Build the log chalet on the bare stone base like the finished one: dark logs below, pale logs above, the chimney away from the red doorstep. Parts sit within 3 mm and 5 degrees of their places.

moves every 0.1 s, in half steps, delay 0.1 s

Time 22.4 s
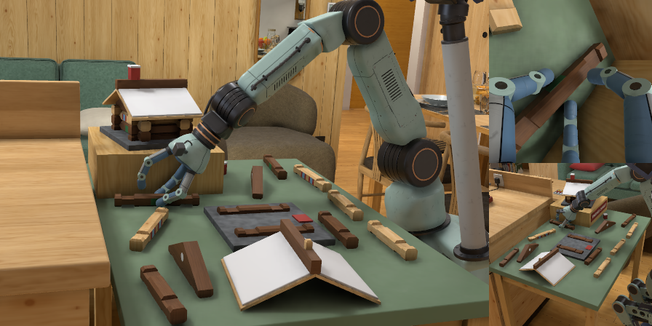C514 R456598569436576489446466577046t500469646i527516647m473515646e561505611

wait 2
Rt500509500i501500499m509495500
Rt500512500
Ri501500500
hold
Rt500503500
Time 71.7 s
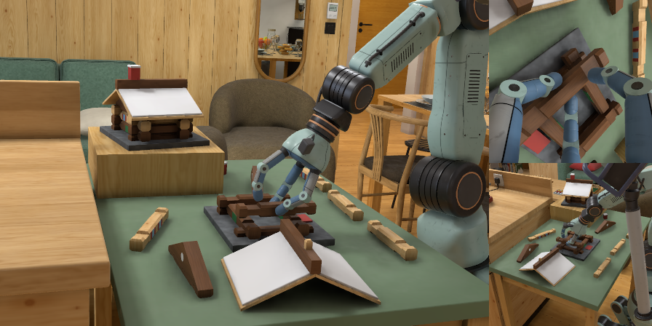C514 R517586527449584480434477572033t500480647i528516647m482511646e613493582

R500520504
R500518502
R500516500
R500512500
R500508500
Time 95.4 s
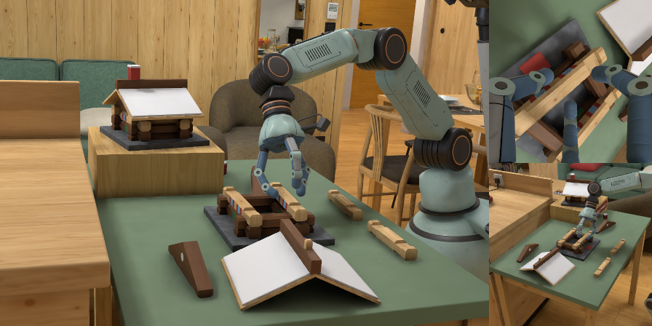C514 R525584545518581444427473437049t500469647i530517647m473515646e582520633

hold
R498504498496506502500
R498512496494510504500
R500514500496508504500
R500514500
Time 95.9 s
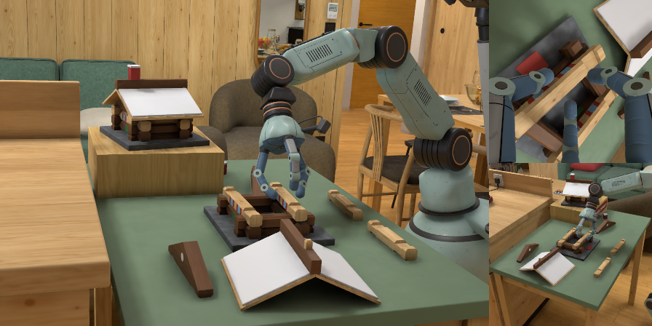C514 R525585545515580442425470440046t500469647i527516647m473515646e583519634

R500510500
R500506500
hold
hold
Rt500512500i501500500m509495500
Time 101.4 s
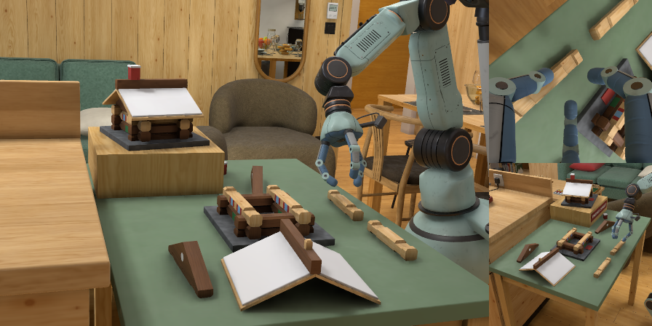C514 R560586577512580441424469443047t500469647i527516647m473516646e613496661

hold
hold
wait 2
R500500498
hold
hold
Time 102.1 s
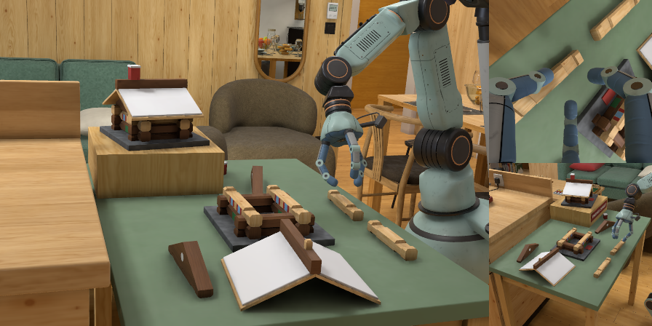C514 R560586577513580441424469442047t500469647i527516647m473516646e613496661

hold
R500520502
R500538504500498498500
R498542502
R500536500
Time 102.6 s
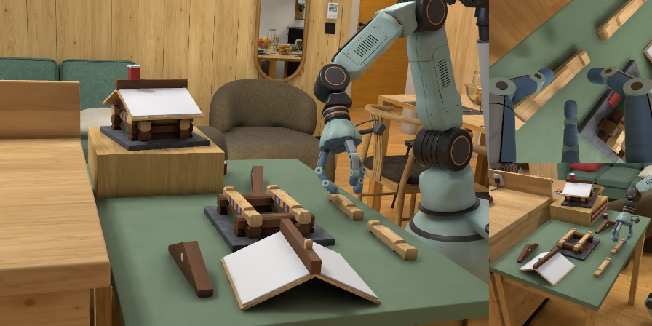C514 R560591577514580441424470442047t500469647i527516647m473516646e611497660

R502530502
R500524500
R500516500
R500510500
hold
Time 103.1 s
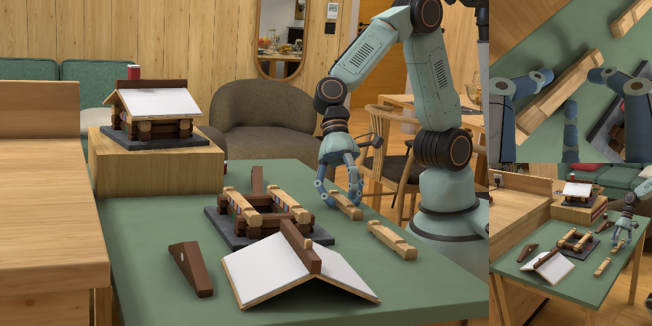C514 R560598577514580441424470442047t500469647i527516647m473516646e608498657

hold
hold
Rt500512500i501500500m508495500
hold
hold
hold
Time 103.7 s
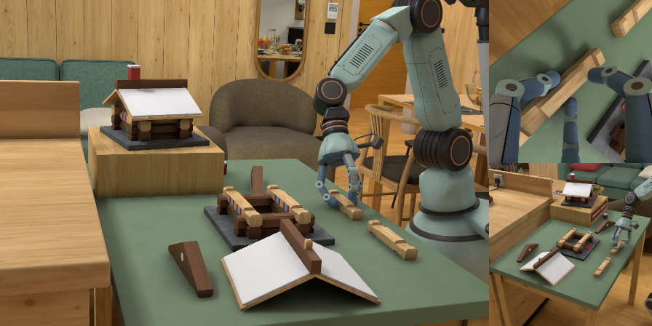C514 R560598577514580441424470442036t500479647i528516647m479512647e608498657

Rt500503499m503498500
Rt500504499m504497500
Rt500505498m506496499
Rt500505498m506494499
Rt500505497m507493497
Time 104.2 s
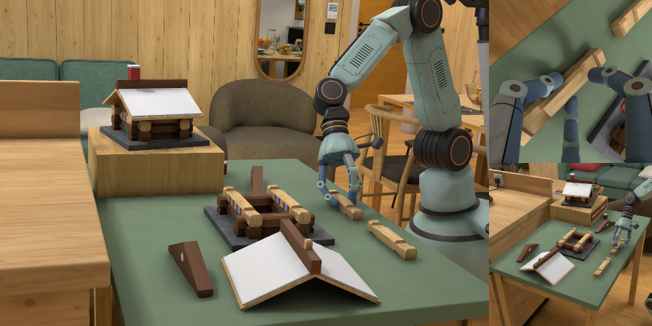C514 R560598577514580441424470442033t500481647i528516647m481512648e608498657

Rm507492496
hold
hold
R500482500
R498462498500502500500
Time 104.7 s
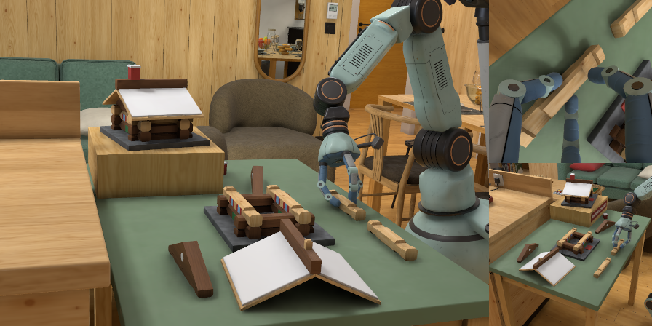C514 R560598577514580441424470442032t500480646i528516647m483511647e608498657

R490446488500512500500
R480440476498522500500
R469446463498534502500
R463456453500542502500
R461468449500544502500
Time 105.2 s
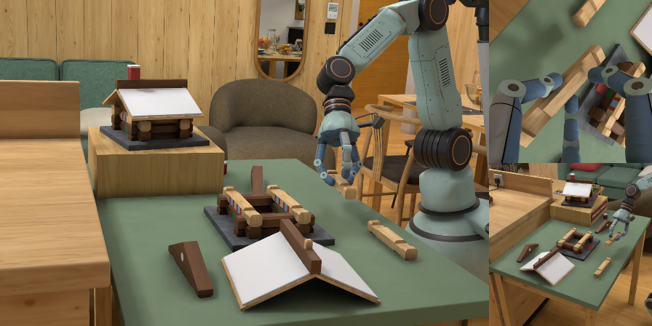C514 R554584571501580440415469458032t500480646i528516647m483511647e612496660

R461478449500544502500
R463484453500542502500
R467486457498540502500
R471490463498536500500
R473494463500532500500
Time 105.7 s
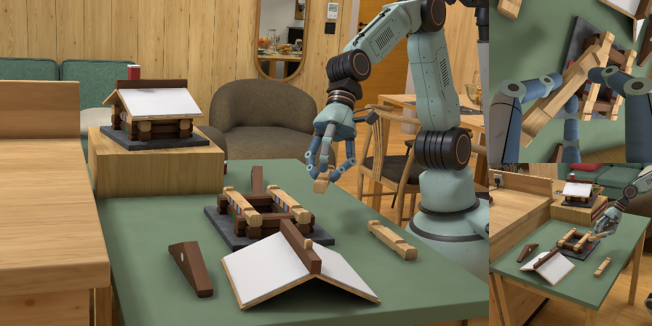C514 R543578558477580444405468493032t500480646i528516647m483511647e610497656

R471496463500532502500
R471496463500532502500
R471496463500534500500
R469498459500536500500
R465498453500540502500
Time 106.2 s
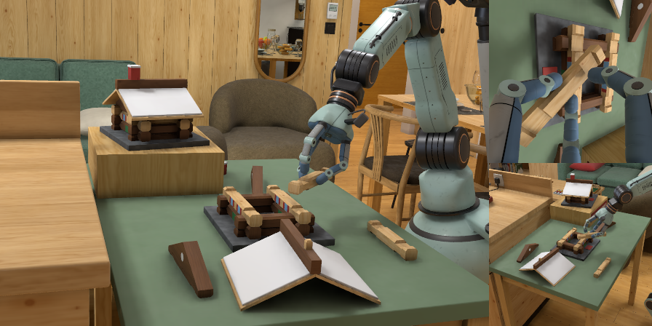C514 R535577548462580454408468522032t500480646i528516647m483511647e606501647

R459498451500544502500
R457500449500546502500
R457504447500548502500
R461506447500544502500
R463506453500540502500
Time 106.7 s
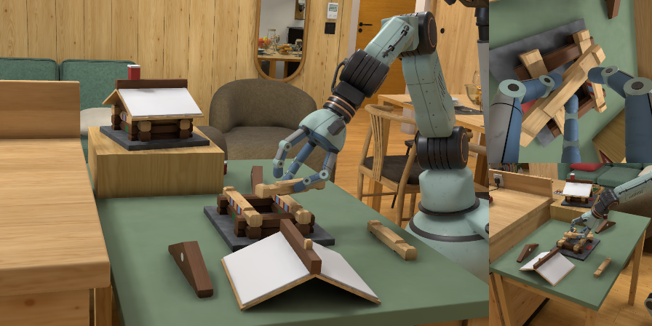C514 R523577535446580475425467557032t500480646i528516647m483511647e599510628

R467510461500534502500
R475514468500528502500
R486508482500516502500
hold
hold
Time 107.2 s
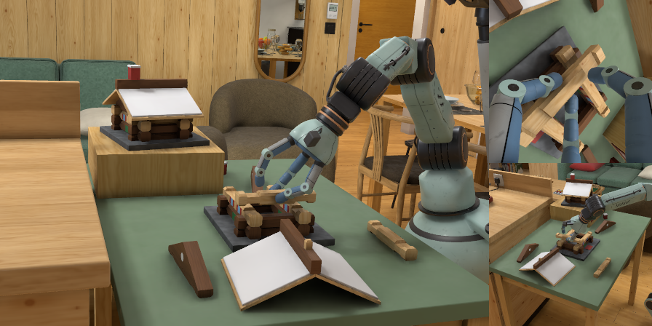C514 R517580527441580489441466574032t500480646i528516647m483511647e595525611

hold
R502510500498500500500
R502520502496500500500
R500522504496500500500
R500518502
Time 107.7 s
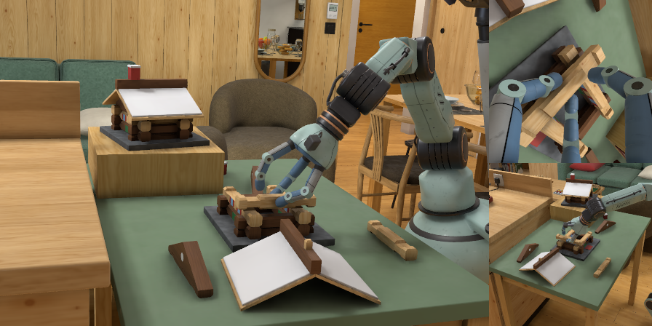C514 R517582527440579487441468574032t500480646i528516647m483511647e595524611

R500514500500500498500
R500512500
R500508500
R500506500
hold
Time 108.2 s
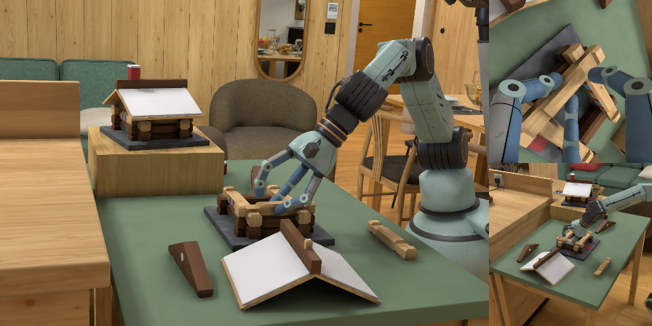C514 R517586528441580487441468574032t500480646i528516647m483511647e595524612

hold
R500502500t500501500m499499499
R500504500t500501500m499500500
Rt500499500i501501500m499500500
Rt500497500i503502500m498501500
R498498500t500495500i505503500m496502500
R498494500t500489500i504502500m490504500
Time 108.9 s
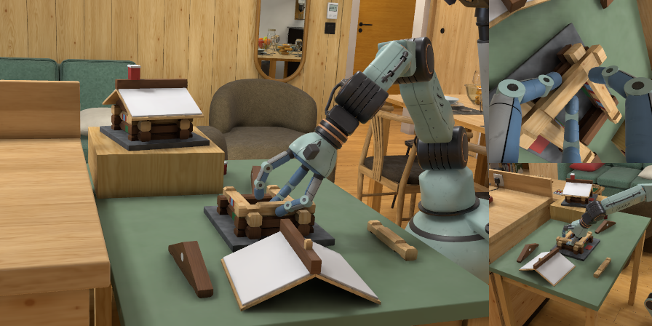C514 R517586528441580487441468574036t500479647i529516647m482513647e595525611

R500478500t500492500i499500500m492503500
R504464500500498500500i495498500
R520464502500484502500i495497500
R538470503500470502500
R554478503498456500500m500499500
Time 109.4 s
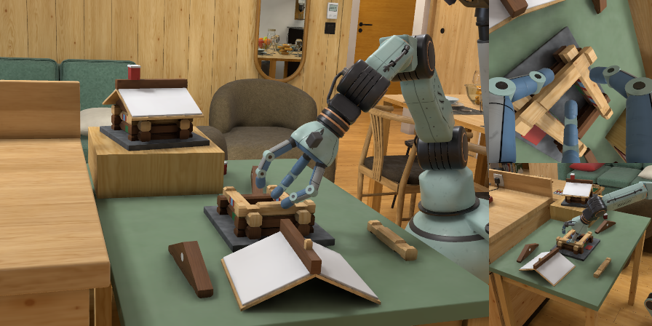C514 R518580528441579484438468571048t500469647i529517647m473516647e596522614

R566488503498446500500
R568496505498444500500
R568500505498444500500
R568502505500442500500
R564502505500446498500
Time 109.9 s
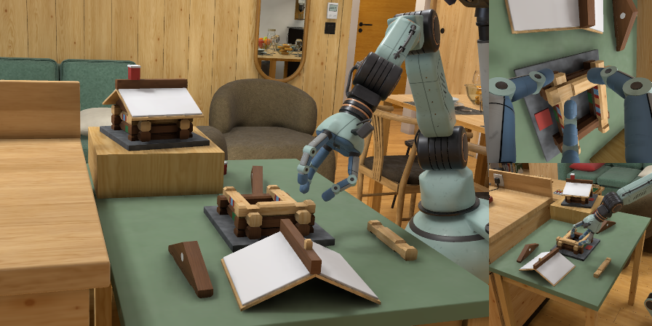C514 R536577528454578458412468535046t500469647i527515647m473515647e602508630

R558504503498450498500
R554506501498454500500
R550508501498456500500
R550508501500456498500
R552510501500454498500
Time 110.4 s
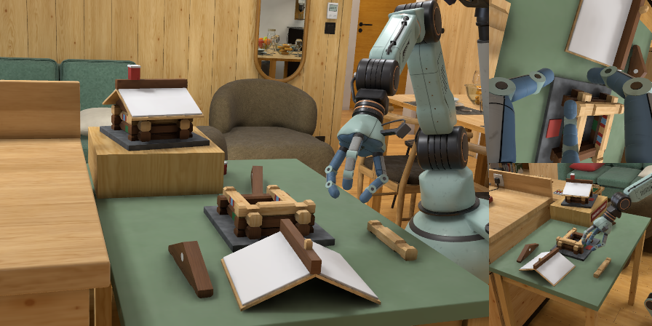C514 R553578528478577441406467492046t500469647i527515647m473515647e604504639

R556512501500450498500
R558516501500450498500
R558522501498450498500
R550528499498456498500
R536528499498468500500
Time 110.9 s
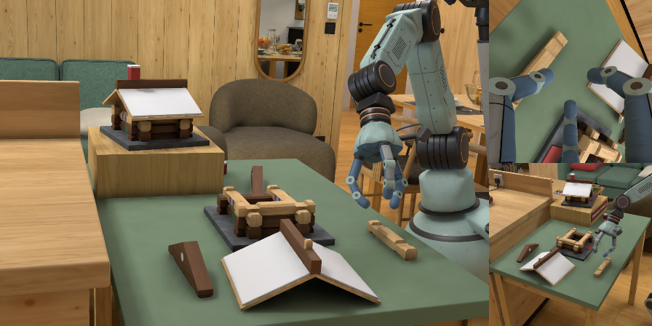C514 R569582528506577437418468453046t500469647i527515647m473515647e604504639

R518518500500482500500
hold
R500502500
hold
R500504500
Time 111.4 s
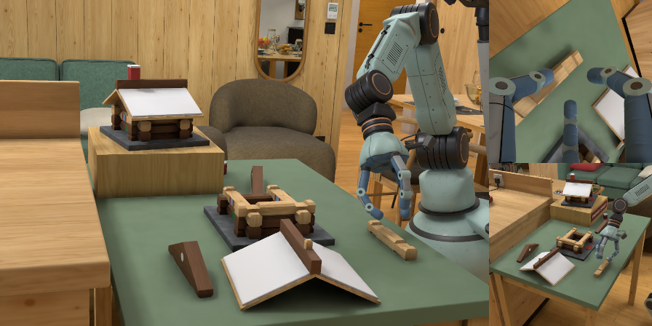C514 R574586528516577438426468441046t500469647i527515647m473515647e602505637

R500520498498500498500
R500536498498498498500
R500540498
R500536500
R500528500
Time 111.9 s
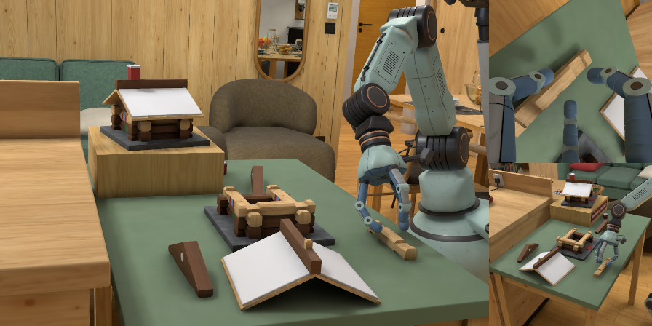C514 R574593527517576437426468441046t500469647i527515647m473515647e601507635

R500522500
R502516500
R502510500
R500504500
hold
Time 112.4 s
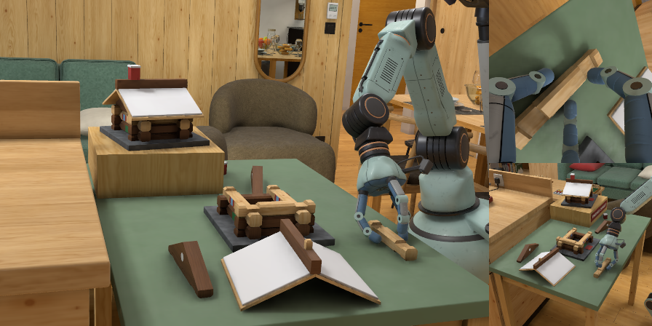C514 R574598527517576437426468441046t500469647i527515647m473515647e599508633

hold
Rt500510500i501501500m509495500
Rt500512500
hold
hold
Rt500503500m503498499
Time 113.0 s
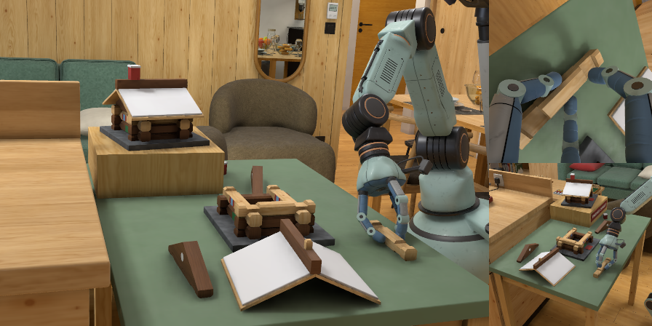C514 R574598527517576437426468441035t500479647i528516647m480512648e599508633

Rt500504499m504497498
Rm505496497
Rt500505498m506495496
Rm507494496
Rt500505497m506493496
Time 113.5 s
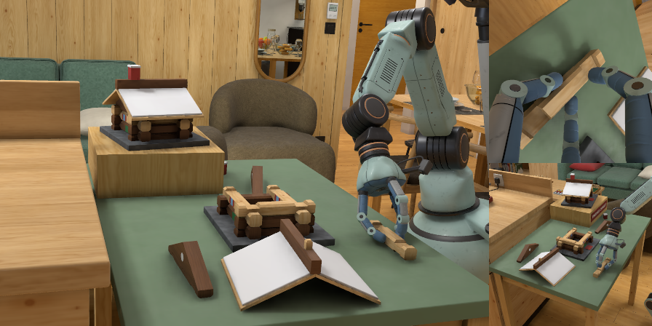C514 R574598527517576437426468441033t500481647i528516647m482512646e599508633

hold
hold
R500480500
R496460502500502500500
R480442510500514500500
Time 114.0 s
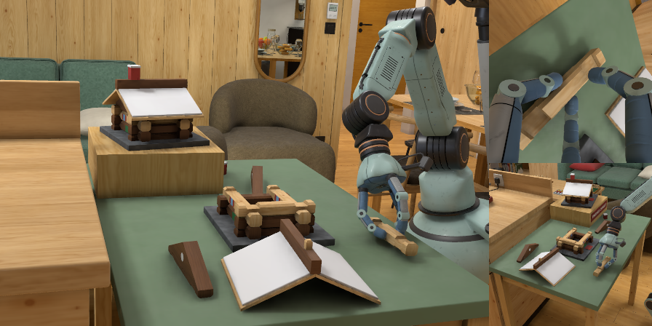C514 R574595527517576437426468441033t500480646i528516647m483511646e600508634

R460432517500528498500
R444436525500538498500
R433448531500546498500
R427462535502550498500
R425468534500552498500
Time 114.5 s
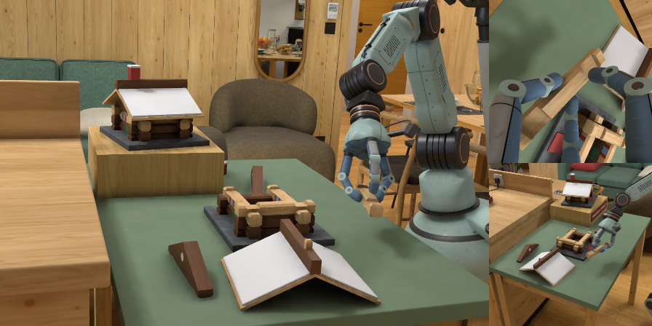C514 R560580534498576435411469467033t500480646i528516647m483511646e604502643

R427474531500552498500
R429480531500550498500
R429484531500550500500
R427486533500552500500
R427490531500552498500
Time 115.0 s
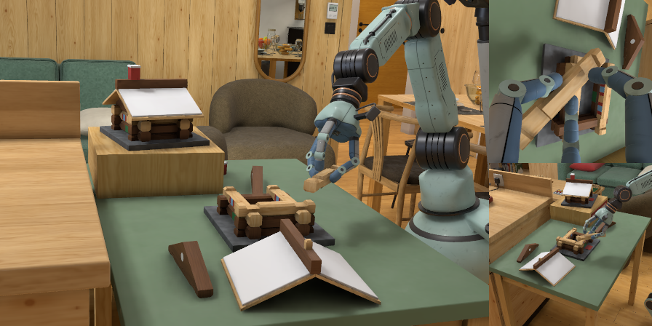C514 R539574543470576443405471511033t500480646i528516647m483511646e605501647

R427496531500552498500
R427500531500552498500
R427504531500552500500
R427512531500550500500
R431522529500548500500
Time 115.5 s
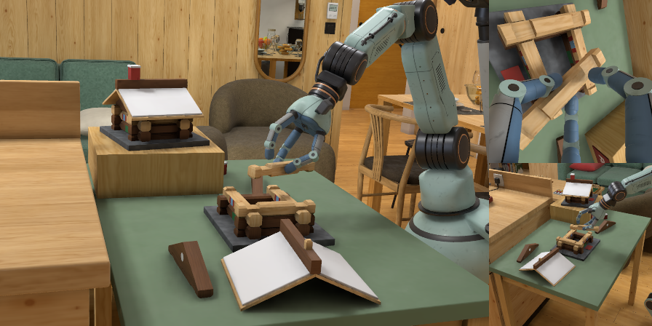C514 R518573552448577462421473554033t500480646i528516647m483511646e602503644

R446534521500538500500
R464538515500526500500
R484526508
hold
hold
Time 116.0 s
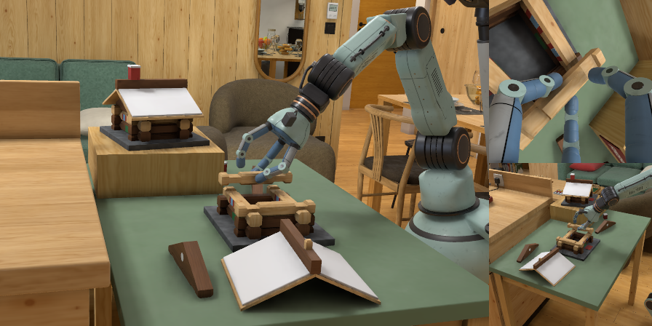C514 R508580557441577476436474572033t500480646i528516647m483511646e597507638

hold
R498508498500504498500
R498516498498506498500
R500520498
R500518500
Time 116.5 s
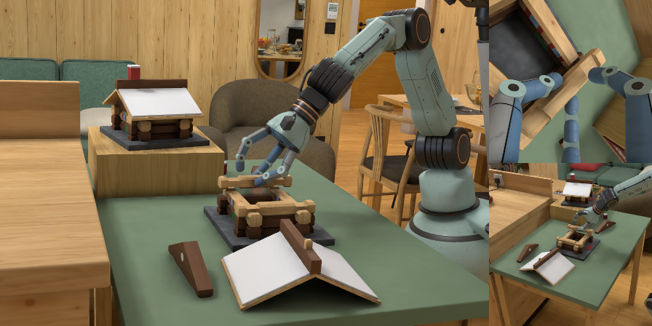C514 R507582557441577477438475574033t500480646i528516647m483511646e596508637

R500516502
R500514500
R500508500
R500504500
R500502500
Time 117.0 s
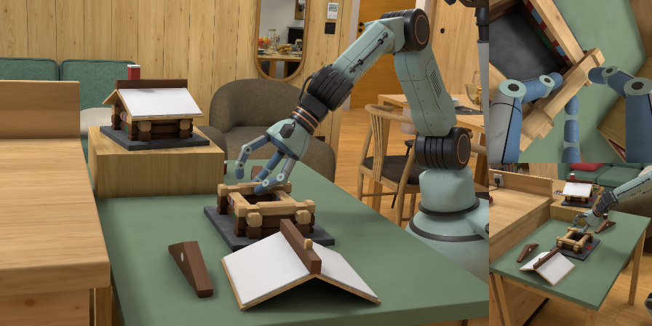C514 R507586557441577477438475574033t500480646i528516647m483511646e596509636

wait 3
Rt500501500m500499500
Rt500501500m501500500
Rt500498500i502501500m498501500
R500500500500500498500t500496500i504502500m496501500
Rt500489500i505503500m492503500
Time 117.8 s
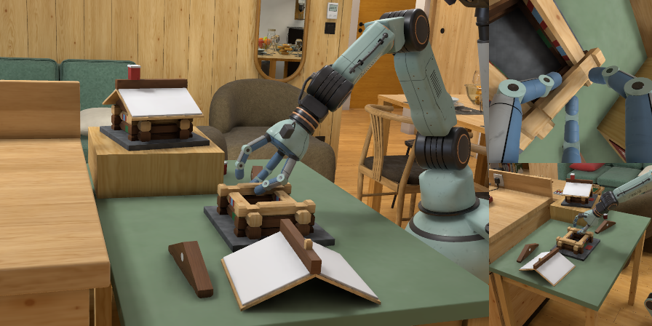C514 R508586557441577477438475574036t500479647i529517647m482513646e596509636

R500494500i501501500m492503500
R500478500t500494500i497498500
R500464504500498500500i495497500
R500462520500488500500m499500501
R501466538502476500500
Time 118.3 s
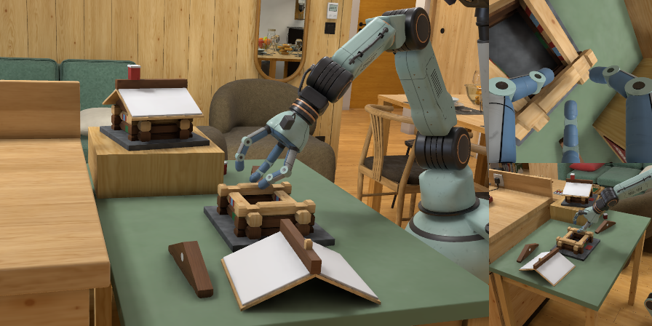C514 R508581558442578476436475573047t500469647i529516647m473516646e596508637

R501478550502468500500
R503490552502466500500
R503498550502466500500
R501500544502470500500
R501502542502472500500
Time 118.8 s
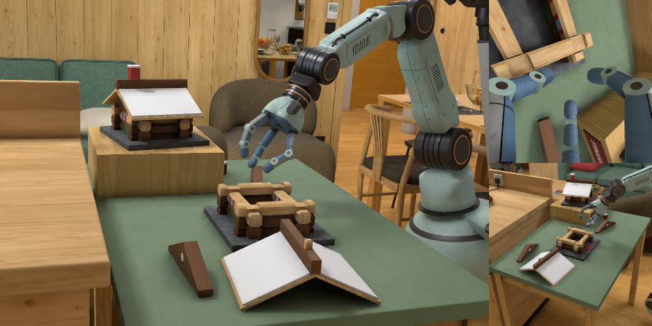C514 R509577570451578461418474551046t500469647i527516647m473516647e601502649

R501502542502472500500
R501502544502470500500
R501504546502468500500
R501504550504466502500
R503506554504462502500
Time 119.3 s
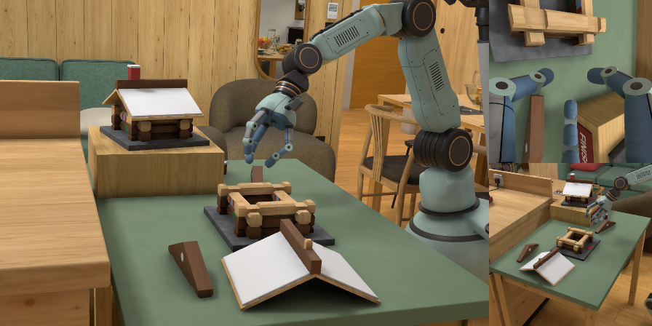C514 R509577582464579450407473526046t500469647i527516647m473516647e603500655

R503508564502456500500
R501508572502450500500
R502510578502444502500
R502510578502444504500
R501510570502450502500
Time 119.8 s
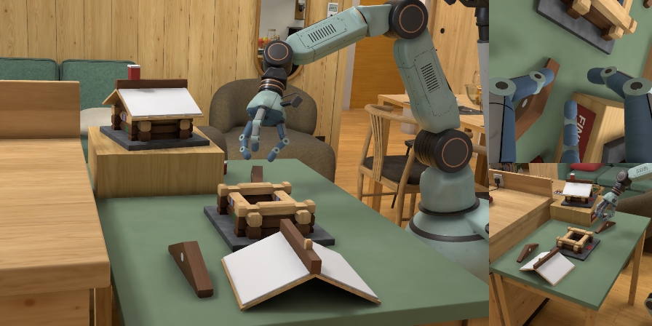C514 R511579601487579440406471482046t500469647i527516647m473516647e599502659

R501508556502460502500
R501506530502478502500
R500502510502492500500
hold
hold
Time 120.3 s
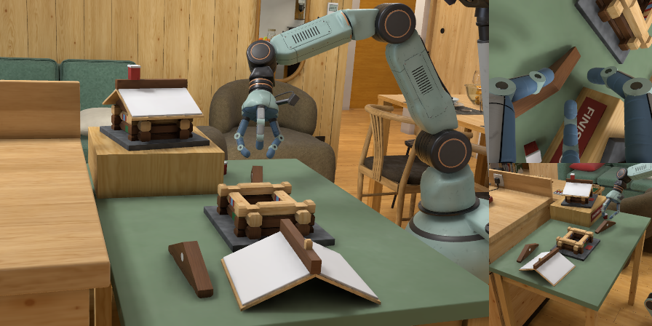C514 R511581611501579439413470460046t500469647i527516647m473516647e593505660

R498516496
R498532492502498502500
R498542494
R500542500
R500536502
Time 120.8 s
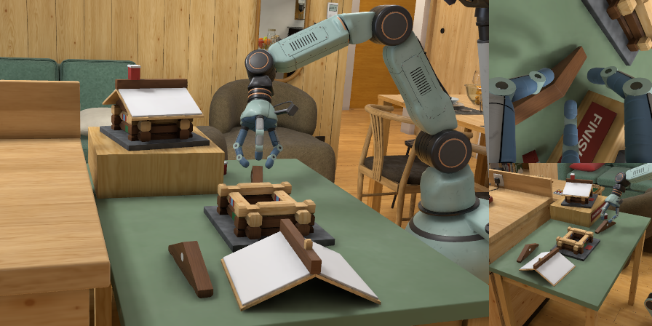C514 R511588609501580440414470459046t500469647i527516647m473516647e591506659

R500528500
R500518500
R500512500
hold
hold
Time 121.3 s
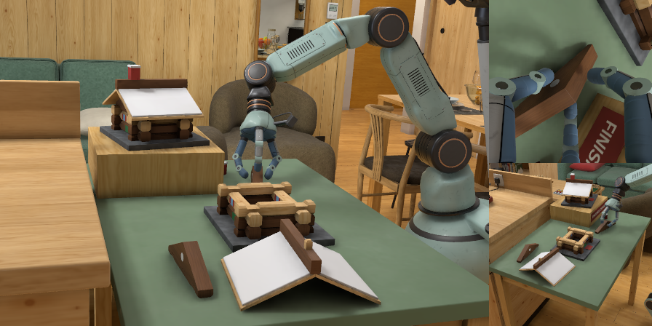C514 R511593610500580440414470459046t500469647i527516647m473516647e589507659

hold
Rt500512500i501500500m509495500
hold
hold
hold
Rt500503499m503498499
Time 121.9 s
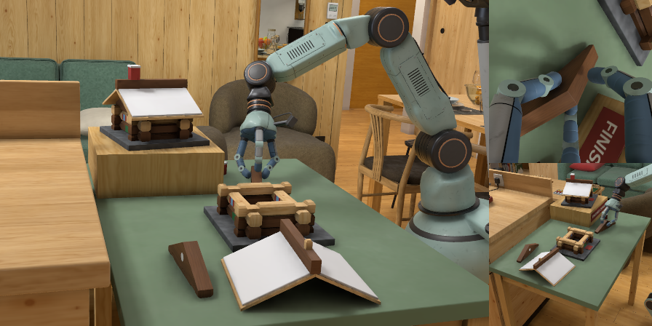C514 R511593610501580440414470459034t500479647i528516647m480512647e589507659

Rt500504499m504497498
Rt500505498m505495497
Rt500506498m506494497
Rt500506497m506493496
Rm506492496
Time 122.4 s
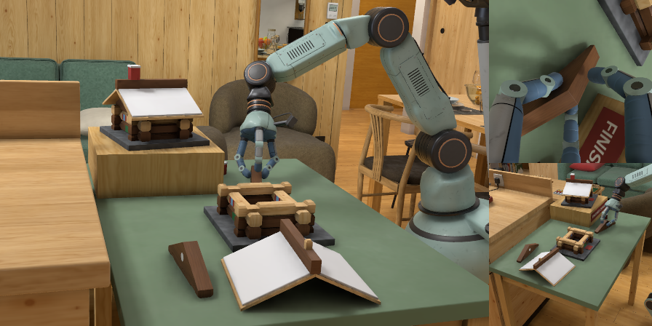C514 R511594610501580440414470459033t500481647i528516647m481512647e589507659

hold
hold
R500480500
R500458496
R504438482500498500500
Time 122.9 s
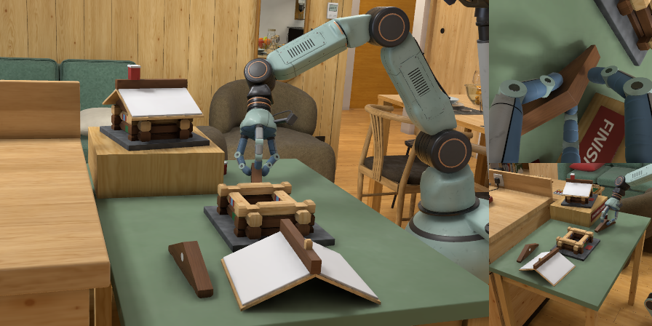C514 R511591610501580440414470459033t500481646i528516647m482511646e589507659

R507428464500496500500
R513430438500492500500
R516440418500488500500
R520456404500486502500
R522470400500488502500
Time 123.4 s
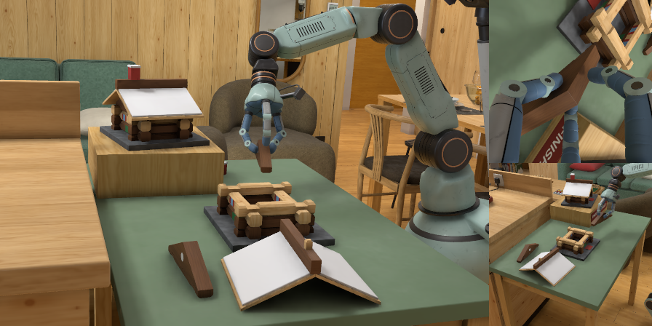C514 R514574594505581441417470453033t500481646i528516647m482511646e593505657

R524478396498488500500
R522486396498486500500
R522492396500486502500
R524496396498486502500
R524502396498486502500
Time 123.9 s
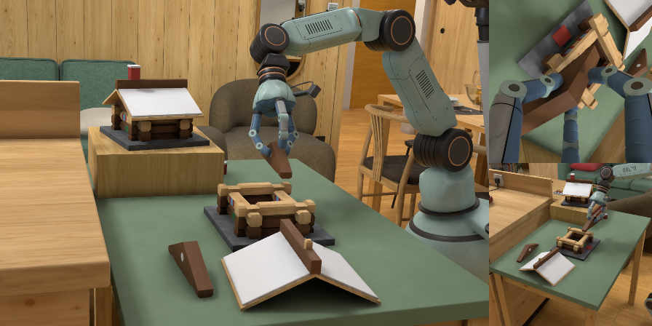C514 R521569566511581442424469443033t500481646i528516647m482511646e589509647

R520506404498488500500
R516510424498492500500
R513514446498494502500
R507508472500496502500
R502502492500498500500
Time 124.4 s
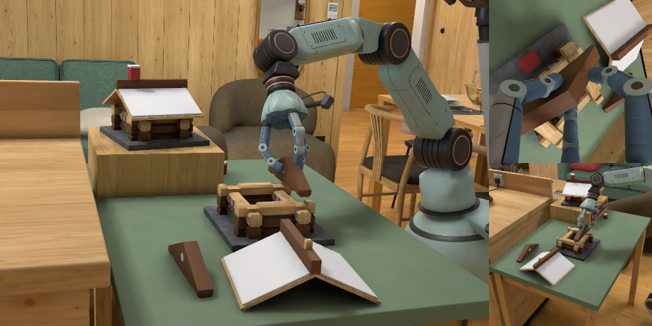C514 R525572545515581443430468436033t500481646i528516647m482511646e584517635

hold
hold
hold
R500510500
R500518500502500500500
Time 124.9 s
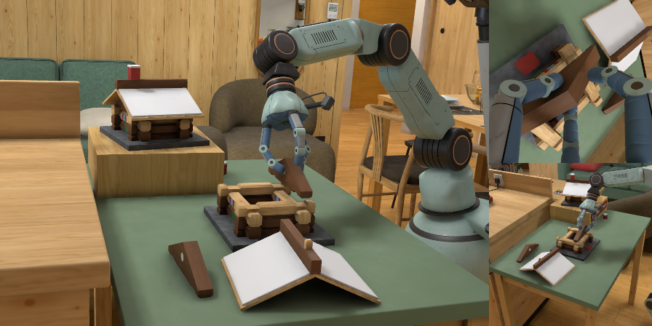C514 R526572545516581443430468436033t500481646i528516647m482511646e584518634

R500522500
R500520500
R500514502
R500510500
R500508500502500502500
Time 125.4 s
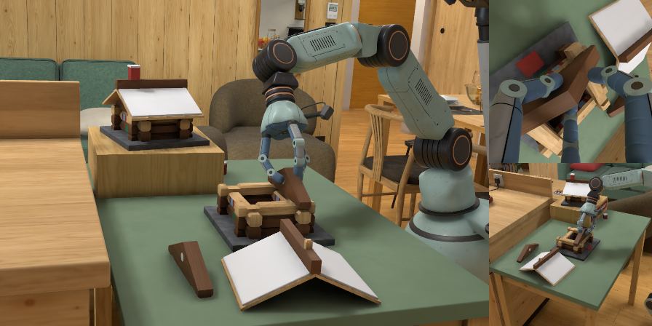C514 R525577545516581444430469436033t500481646i528516647m482511646e583518634

hold
R502502500500500500500
hold
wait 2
Rt500501500m500499500
Rt500500501m501500500
